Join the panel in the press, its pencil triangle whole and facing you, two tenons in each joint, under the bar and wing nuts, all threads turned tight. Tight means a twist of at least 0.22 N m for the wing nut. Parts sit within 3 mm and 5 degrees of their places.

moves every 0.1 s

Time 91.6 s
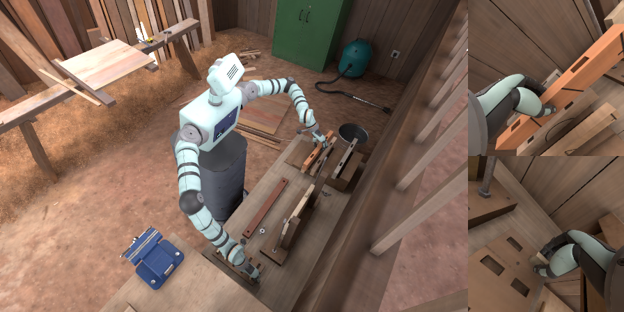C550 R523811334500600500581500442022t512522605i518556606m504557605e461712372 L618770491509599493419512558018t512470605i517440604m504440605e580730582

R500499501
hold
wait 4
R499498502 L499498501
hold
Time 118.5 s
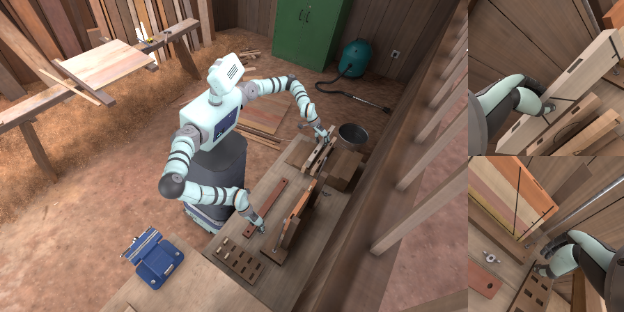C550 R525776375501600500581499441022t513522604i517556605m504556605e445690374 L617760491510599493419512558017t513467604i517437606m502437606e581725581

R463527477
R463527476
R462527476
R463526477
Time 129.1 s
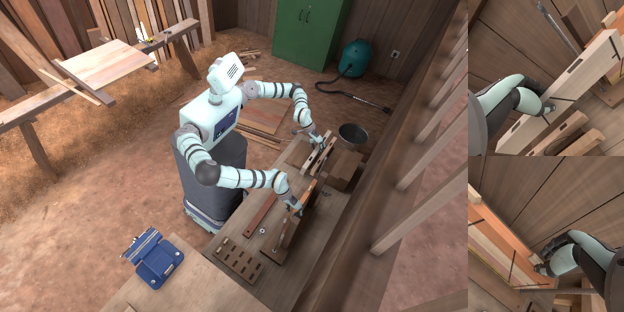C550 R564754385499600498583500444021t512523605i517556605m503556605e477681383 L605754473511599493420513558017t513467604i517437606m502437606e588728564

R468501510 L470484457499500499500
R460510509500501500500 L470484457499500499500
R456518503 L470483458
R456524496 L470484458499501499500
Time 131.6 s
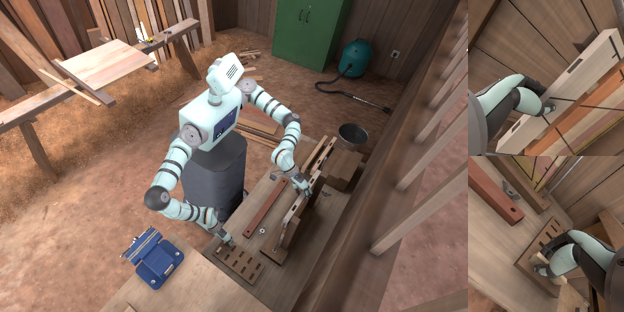C550 R492811373500600500581500442021t513522605i518556605m503557605e430708374 L575747401515598490421518559017t513467604i517437606m502437606e572721491

R500499501
hold
hold
R500498502 L499497503
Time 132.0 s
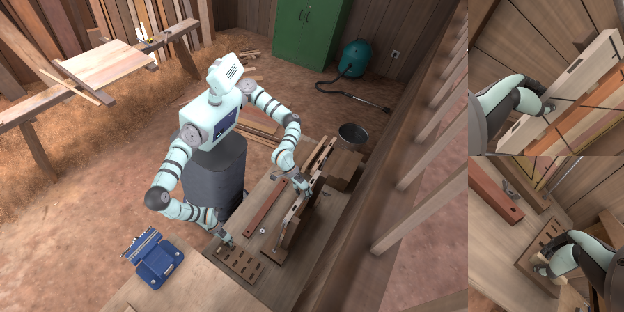C550 R492811373500600500581500442021t513522605i518556605m503557605e430708374 L575747401515598490421518559017t513467604i517437606m502437606e572721491

R501497503
hold
hold
hold
Rt501508500i500493500m500492500
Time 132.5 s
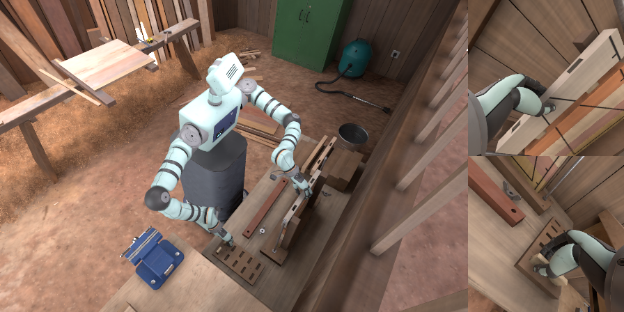C550 R493811373500600500581500442021t513522605i518556605m503557605e431708373 L575747402515598490421518559017t513467604i517437606m502437606e572721491

hold
hold
hold
Rt500503500
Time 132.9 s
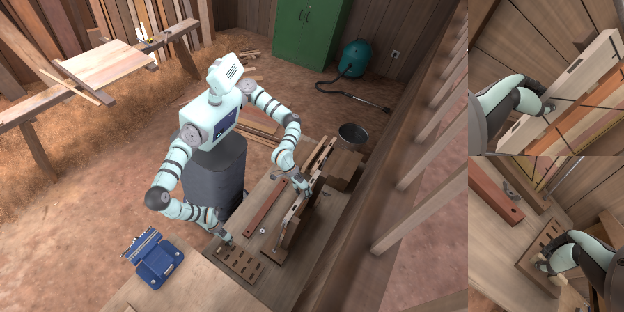C550 R493811373500600500581500442008t514529605i518550606m503550606e431708373 L575747402515598490421518559017t513467604i517437606m502437606e572721491

Rt499504499i500498500m500499499
Rt499506498i500497499
Rt499506497i499496499m500498498
Rt499507497i499495499
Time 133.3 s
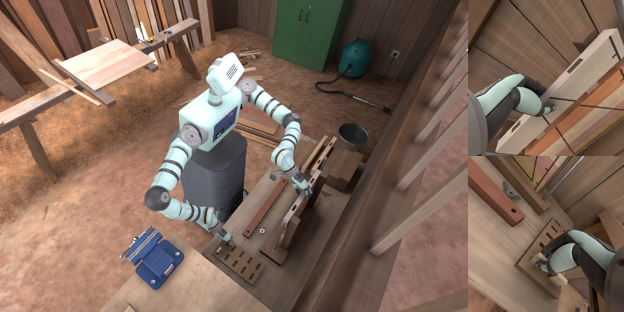C550 R493811373500600500581500442007t513530604i518549606m503550605e431708373 L575747402515598490421518559017t513467604i517437606m502437606e572721491

Ri499495499m500496499
Ri500495498
Rt500507498m501495500
hold
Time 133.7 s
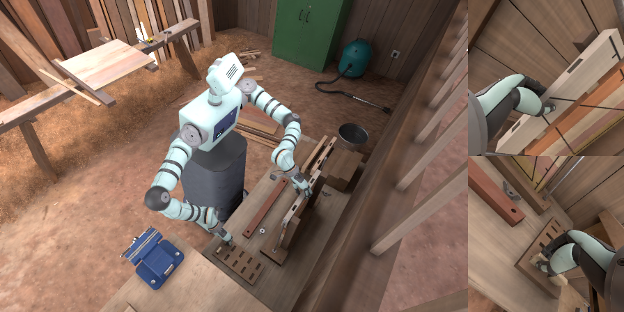C550 R493811373500600500581500442006t512530604i518549605m504549606e431708373 L575747402515598490421518559017t513467604i517437606m502437606e572721491

L501498502
L502498502
L502498502500499501500
L502498502
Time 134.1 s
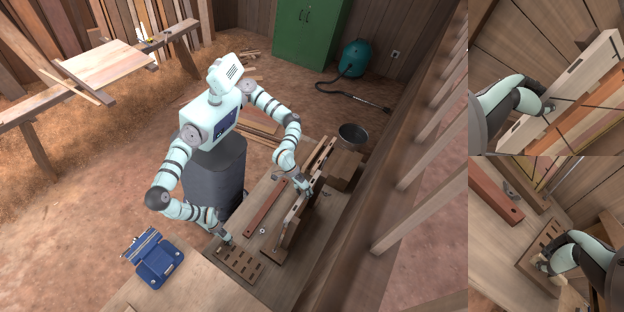C550 R493811373500600500581500442006t512530604i518548605m504548606e431708373 L576747402514599490420517558017t513467604i517437606m502437606e572721491

L501499502
hold
L499499502
L499500502
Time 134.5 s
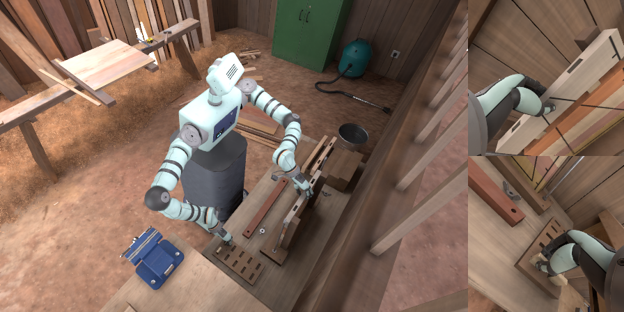C550 R493811373500600500581500442006t512530604i518548605m504548606e431708373 L577748402514599490420517558017t513467604i517437606m502437606e572721491

L500501502
L500502502
L500504502
L499506502
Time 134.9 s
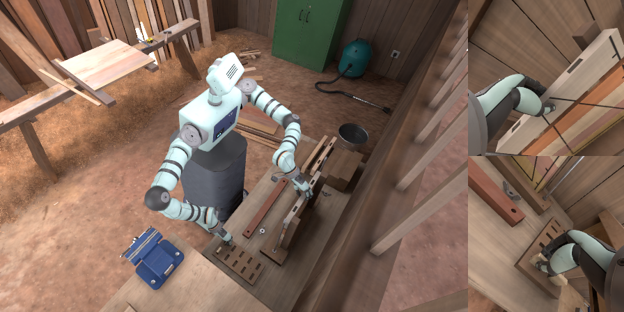C550 R493811373500600500581500442006t512530604i518548605m504548606e431708373 L577750402514599490420517558017t512467604i517437606m502437606e572722491

L499507502
L499506502
L499503502
hold
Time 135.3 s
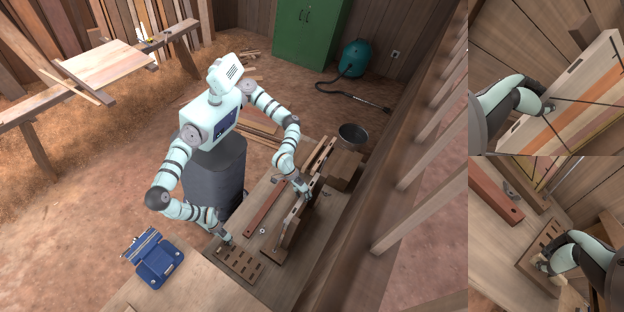C550 R493811373500600500581500442006t512530604i518548605m504548606e431708373 L577753402514598490420517558017t512467604i517437606m502437606e572724492

hold
L500498501t498498499i500508499m500507498
R500498501 L500499501t499499500i500503500m500503500
R500493501 L500499501t500499500i500499500m500499500
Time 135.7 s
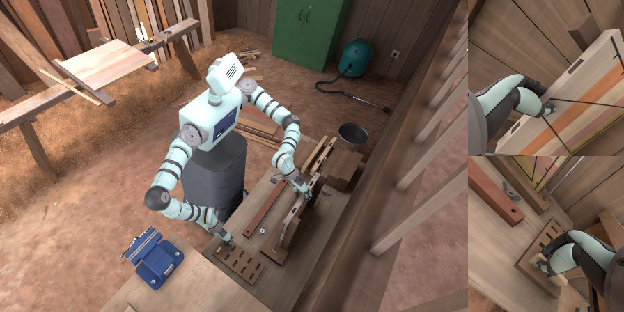C550 R493811373500600500581500442006t512530604i518548605m504548606e431708373 L577753402514598490420517558019t512469605i517438606m502438606e572724492

R500486501 L501499501t500499499i500497500m500497500
R500476501e493483503 L502498500t501500499i500497500m500497500e500500499
R501467502e490479506 L502495500t500501500i500497500m500497500
R508463506e491481506 L502483502t500504500i500495500m500495500
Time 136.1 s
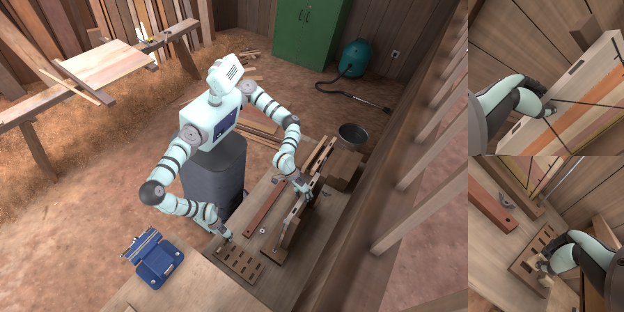C550 R493800374500600500581500442006t512530604i518548605m504549606e427701375 L577752401514599490420517558025t512472605i517434606m502434606e572724491

R518462510e498482503 L501472505t500516499i500493499m501492499
R529464515 L501472514500500500500t501519498i501495499m501494499
R537467520 L502480524t501515499i501500499m501498499
R540470523 L503492536501500501500t500506500i501503500m501502500
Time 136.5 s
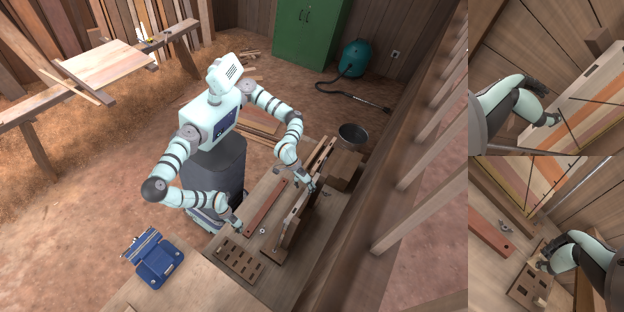C550 R507785380500600500581500442006t512530604i518548605m504548606e431695375 L578742408514599490420517558047t513488604i518430605m503428605e575720495

R541469522 L504500545t500500501i500505500m500504500
R541468522e539486499 L506505551m500505500
R541468523500500499500e542483502 L507507553m500504500
R540468522 L511512552501500501500t500499500
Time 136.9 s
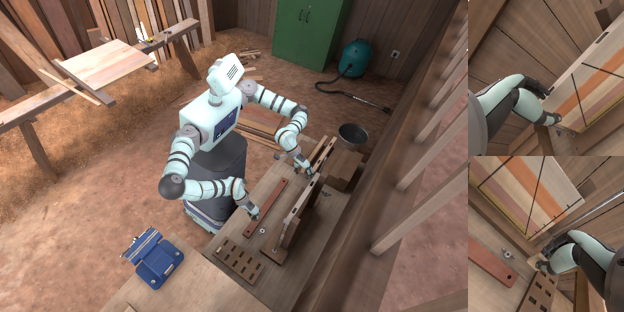C550 R525772390500600500581500442006t512530604i518548605m504548606e447689374 L581745430514599490421517558041t513487605i518434605m503433605e585724511

R540468522 L515516550
R540469522 L519519547501499501500
R541469522 L521521546501499501500
R541468522 L522522545
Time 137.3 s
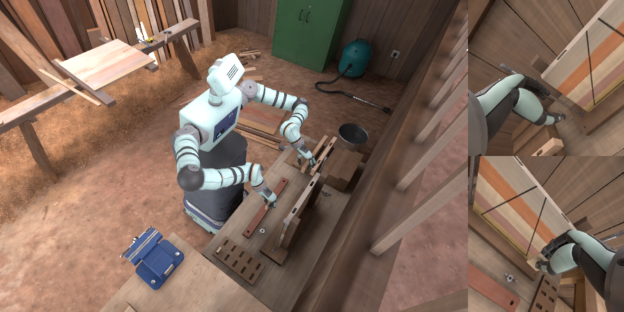C550 R544758399500600500581500442006t512530604i518548605m504548606e464682378 L590754450512599491420515558040t513487605i518434605m503434605e590730534

R540468522e536481519 L522521545501500501500
R540468521 L521521545
R540468521 L521521544
R540469521 L521520543501500501500
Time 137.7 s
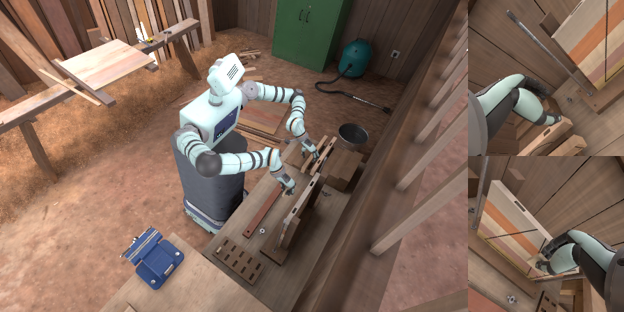C550 R562745408500600500581500441006t512530604i518548605m504548606e479674387 L600764470511599492420514558040t513487605i518434605m503434605e589733558

R540470521500499499500 L521520543
R541472520 L521521543
R542476518 L521521544
R541486513 L521521544500499501500
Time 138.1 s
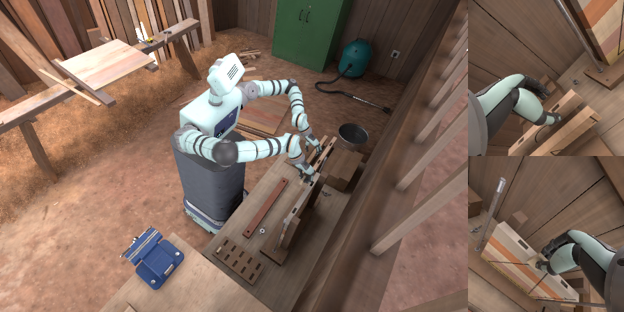C550 R581734416500600500582500442006t512530604i518548605m504548606e493672398 L610774489510599492420513558040t513487605i518434605m503434605e582730578

R537496509 L520520542e484483531
R526503504 L519520539
R514506501 L518519535501500500500
R505505499 L515518528
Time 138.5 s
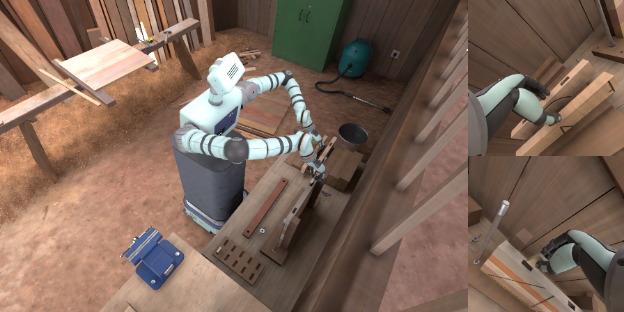C550 R592736419500600500582500442006t512530604i518548605m504548606e503677405 L619784506510599493420512558040t513487605i518434605m503434605e575723591

R501502499 L512515520
R499500499 L511514515
L510514512
L506508507
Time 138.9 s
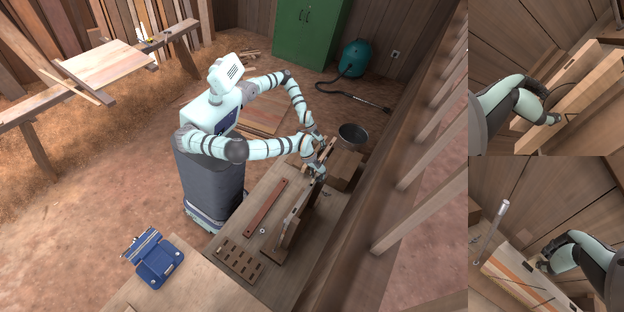C550 R592736418500600500582500442006t512530604i518548605m504548606e503677405 L624790512509599493419512558040t513487605i518434605m503434605e573724593

L501502502
hold
hold
hold
L499498500
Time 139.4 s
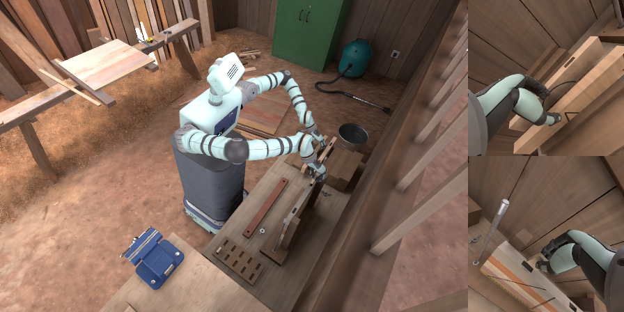C550 R592736418500600500582500442006t512530604i518548605m504548606e503677405 L625791512510599493419512558040t513487605i518434605m503434605e573724593

hold
hold
R497498499 L498498499
L498498498
hold
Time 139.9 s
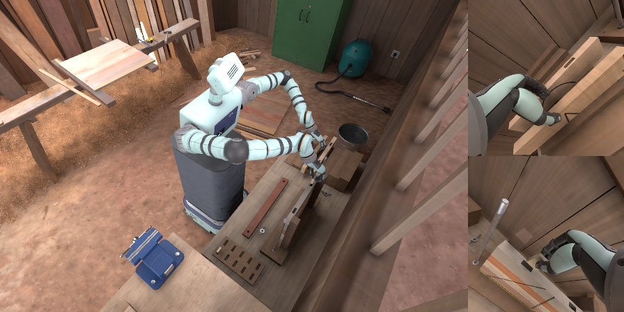C550 R592736418500600500582499442006t512530604i518548605m504548606e503677405 L625791512510599493419512558040t513487605i518434605m503434605e573725593

R498499499
hold
hold
R498502502497501499500 L498505500
R498505503495501499500 L497513500
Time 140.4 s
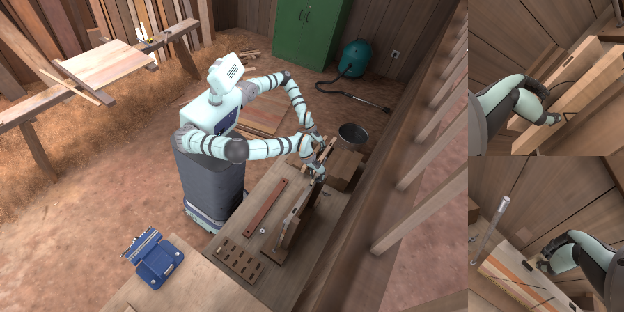C550 R591738418501600497581497442006t512530604i518548605m504548606e503677405 L624793512510599493419512558040t513487605i518434605m503434605e573725593

R499506503495501499500 L498515500
R499505501496501499500 L499514500
R499502501497501499500 L498513499
L499512499500500500500
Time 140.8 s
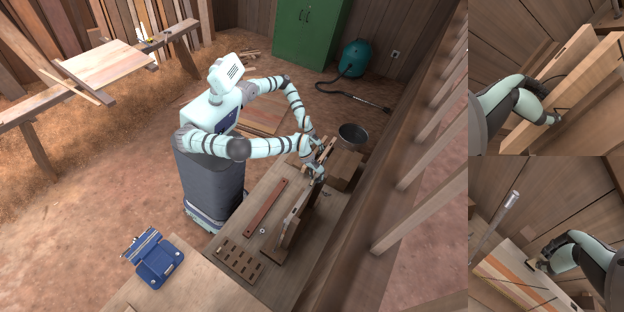C550 R592740419502600491580493441006t512530604i518548605m504548606e505677407 L624800512509599493419512558040t513487605i518434605m503434605e573731592

L499506500
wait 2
R498499499
Lt501492500i500505500m500505500
Lt501483500
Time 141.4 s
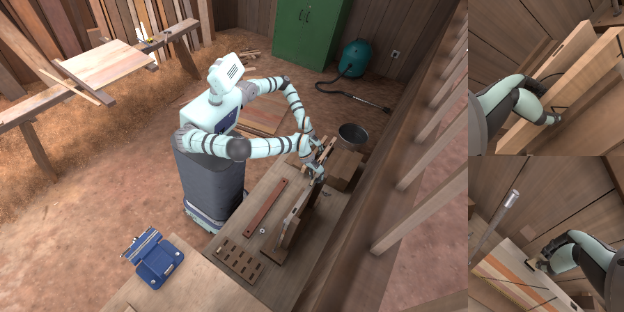C550 R592740419502600491580493441006t512530604i518548605m504548606e505677407 L624801512509599493419512558039t513486605i518435605m503435605e572733591

R498498500 Lt501483500
Lt501485499
Lt501491499
Lt501488498
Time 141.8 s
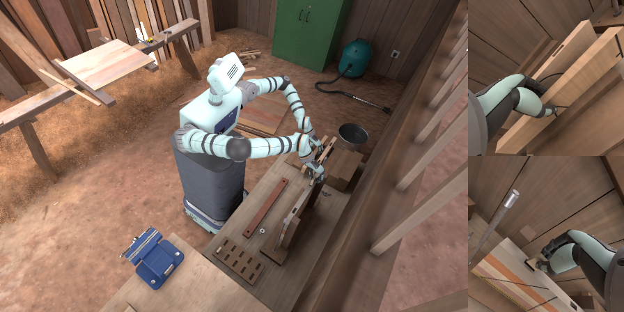C550 R592740419502600491580493441006t512530604i518548605m504548606e505677407 L624801512509599493419512558020t514471605i518438606m503438606e572732591

Lt502483495
Lt502480492i500502499m500502499
Lt501483493i500505499m500504498
Lt500485494i500509498m500508497
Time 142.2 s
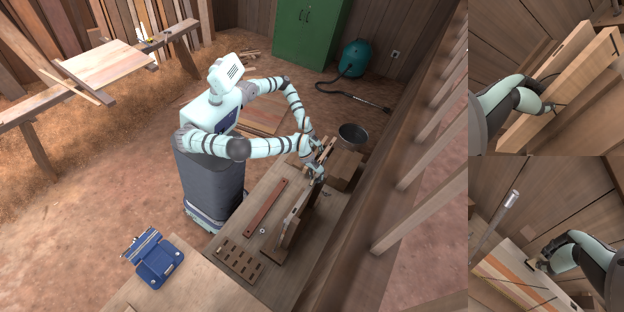C550 R592740419502600491580493441006t512530604i518548605m504548606e505677407 L624801512509599493419512558017t514464604i518434606m503435606e572733591

L498498499t499487494i500511498m500510497
Lt498489495
hold
hold
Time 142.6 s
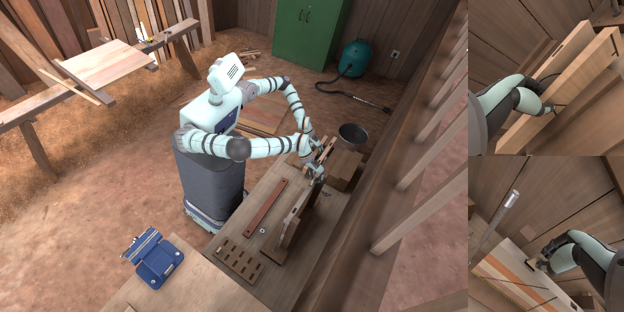C550 R592740419502600491580493441006t512530604i518548605m504548606e505677407 L624801512509599493419512558017t513467604i518437605m503437605e572733591

R498499500500499500500
R499501501
R499502501
R498502500
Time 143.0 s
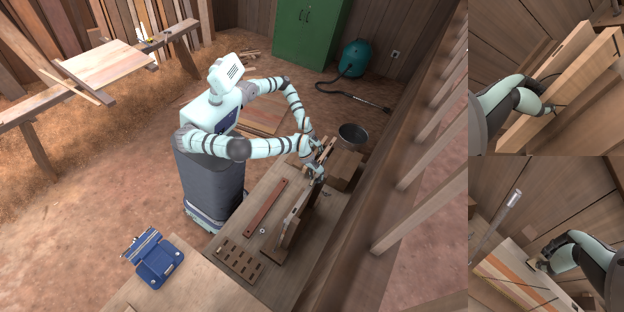C550 R592741419502600491581493441006t512530604i518548605m504548606e505678407 L624801512509599493419512558017t513467604i518437605m503437605e572733591

R498503499
R498504499
R498506500
R498508500
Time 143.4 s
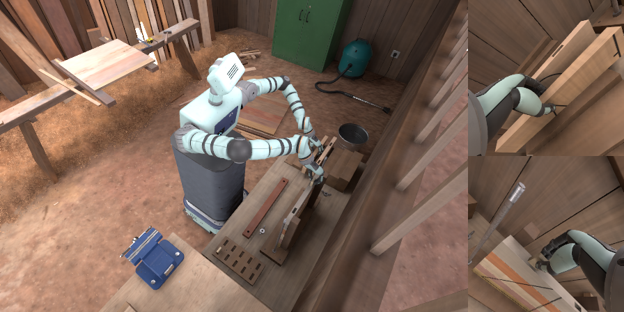C550 R592743419502600491581493441006t512530604i518548605m504548606e505679407 L624801512509599493419512558017t513467604i518437605m503437605e572733591

R498508500
R498507500
hold
hold
